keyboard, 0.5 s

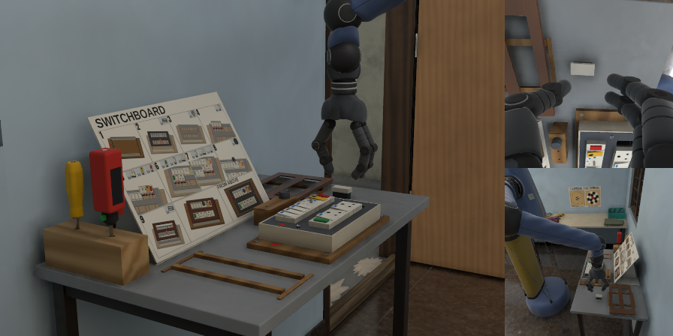R 212 384 1593, 1 100 -2, 85 -2 -53, 53, tips 0 -38 176, 15 37 179, -15 37 178. Camera 467, 0 23 97, 100 2 0

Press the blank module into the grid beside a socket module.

> a1 f2 w17
